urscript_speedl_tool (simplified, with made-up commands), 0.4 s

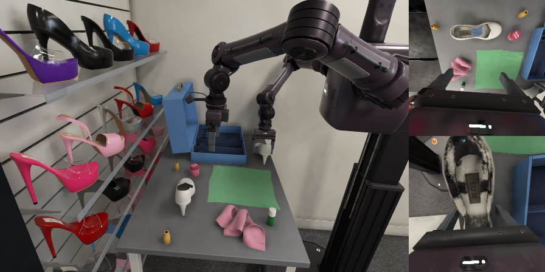R 325 593 1109, -2 99 -17, -100 -1 8, 86. L 42 353 736, 0 100 0, 18 0 98, 110. Base. Camera 629, 1 42 91, 100 -2 0

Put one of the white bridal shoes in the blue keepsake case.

right: speedl(in_tool([0.000, 0.000, 0.000, 0.01, 0.00, 0.00]), a=5)
right: rq_move(79)
left: speedl(in_tool([0.000, 0.000, 0.000, 0.00, 0.00, 0.00]), a=5)
left: rq_move(0)
set_base([0.000, 0.000, 0.000])
